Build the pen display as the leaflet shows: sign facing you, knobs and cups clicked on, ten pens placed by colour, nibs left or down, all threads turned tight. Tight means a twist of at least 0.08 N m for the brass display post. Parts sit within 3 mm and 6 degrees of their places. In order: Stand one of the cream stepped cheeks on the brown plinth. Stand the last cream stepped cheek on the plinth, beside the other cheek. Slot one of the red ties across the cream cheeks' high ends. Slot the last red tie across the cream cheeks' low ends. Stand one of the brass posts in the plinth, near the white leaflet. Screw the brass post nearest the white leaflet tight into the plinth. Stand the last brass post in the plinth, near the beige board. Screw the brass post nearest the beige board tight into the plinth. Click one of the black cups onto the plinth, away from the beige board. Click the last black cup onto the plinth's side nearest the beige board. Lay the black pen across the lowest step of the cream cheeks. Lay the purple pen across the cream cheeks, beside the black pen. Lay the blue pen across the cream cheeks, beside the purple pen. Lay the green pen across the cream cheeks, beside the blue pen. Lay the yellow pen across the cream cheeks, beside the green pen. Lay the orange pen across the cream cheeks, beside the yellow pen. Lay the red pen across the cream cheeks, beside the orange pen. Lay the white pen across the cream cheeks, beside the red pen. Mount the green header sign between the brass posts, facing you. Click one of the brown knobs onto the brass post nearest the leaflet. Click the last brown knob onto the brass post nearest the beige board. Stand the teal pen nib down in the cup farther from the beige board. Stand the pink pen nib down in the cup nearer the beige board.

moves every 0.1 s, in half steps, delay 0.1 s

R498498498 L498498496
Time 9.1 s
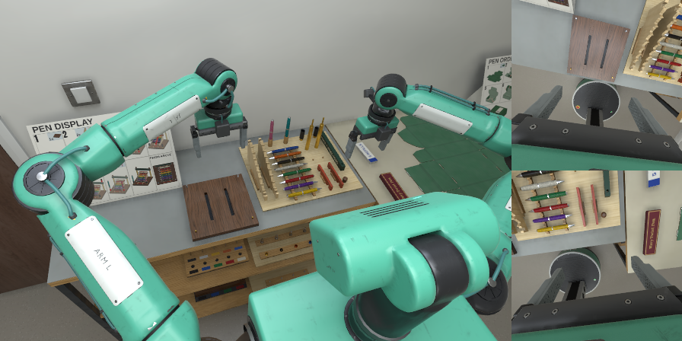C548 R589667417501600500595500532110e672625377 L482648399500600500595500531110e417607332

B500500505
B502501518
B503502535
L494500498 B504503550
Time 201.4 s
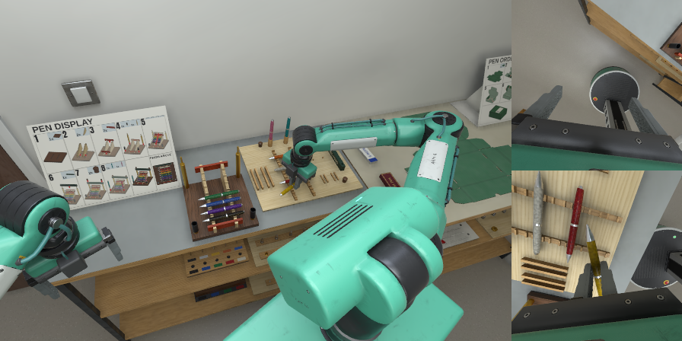C548 R541712419499600502567502426013e632639412 L423648313500600500579500562110e390619229

R436472490502426504500e443480526
R436474490502426504500e443484524
R438476490500428504500e445484520
R438478490500428504500
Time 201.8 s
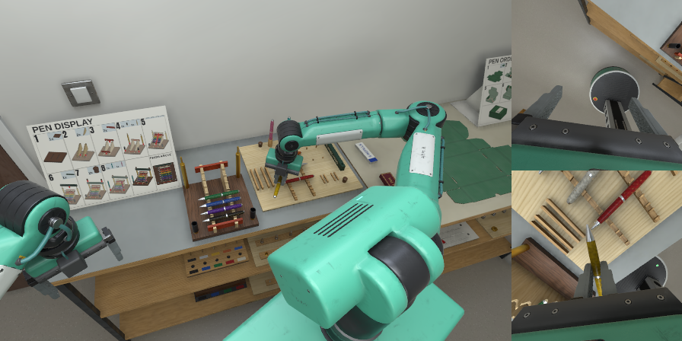C548 R526705417496600501597504478013e620635417 L423648313500600500579500562110e390618229

R438478490500428504500
R438480488498426504500
R438482490498426504500
R436482490498426504500e432490515
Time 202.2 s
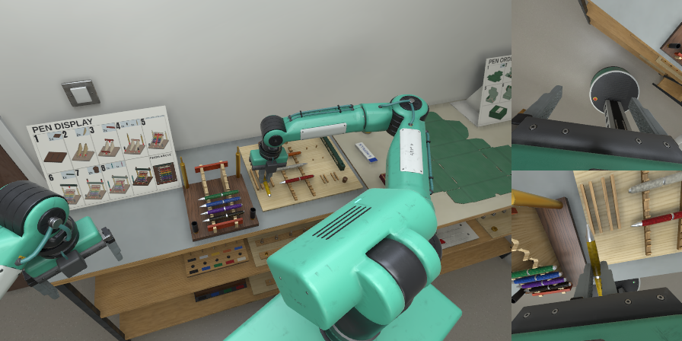C548 R512701415493600498595507530013e608633421 L423648313500600500579500562110e390619229

R438482488498428504500
R438484488498426504500
R440488488498426504500
R440488490498426504500e428502507
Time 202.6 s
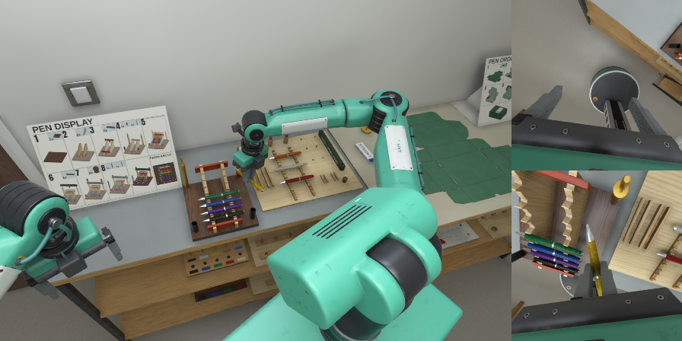C548 R500698413494600492571510570013e595632424 L423648313500600500579500562110e390619229

R440490490496426502500e426502505
R442492490496426502500e420502501
R442498490498428502500
R444504490498430502500
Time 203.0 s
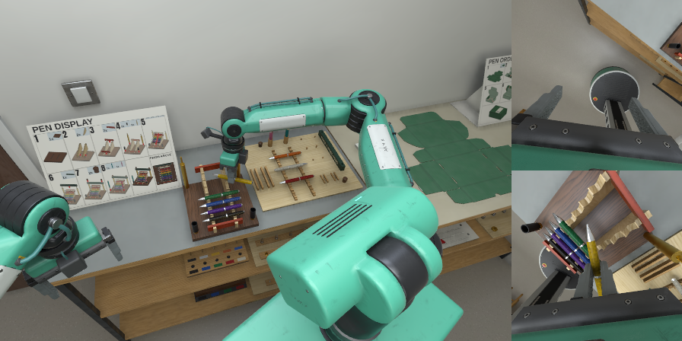C548 R487696411497599487525514596013e580633424 L423648313500600500579500562110e390618229

R452518492498442500500
R466532495498456500500
R482534497500474500500
R496530498
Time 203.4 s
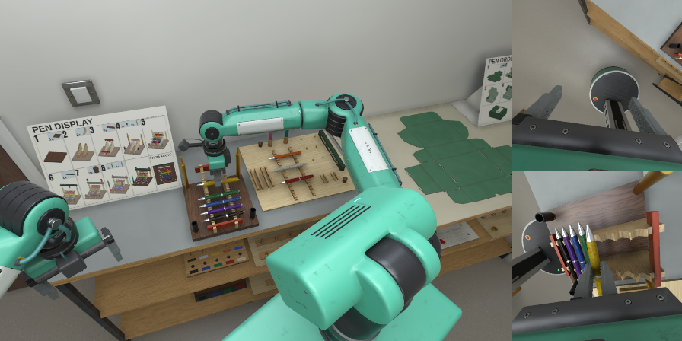C548 R476699410504599485479516597013e566636423 L423648312500600500579500562110e390619229

R504518500
R504506500
hold
hold
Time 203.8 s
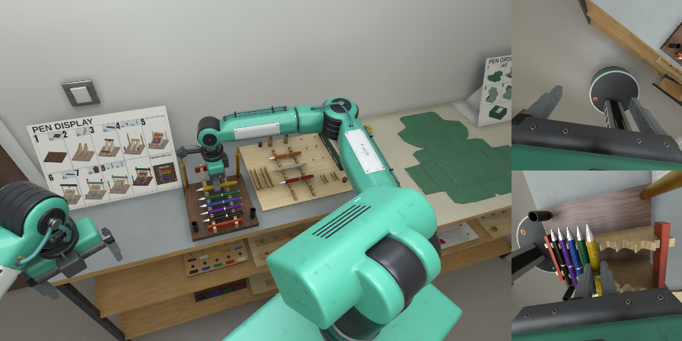C548 R474705410505599485472516595013e565639423 L423648312500600500579500562110e390619229

hold
R504500500
hold
R504502500
R502504500
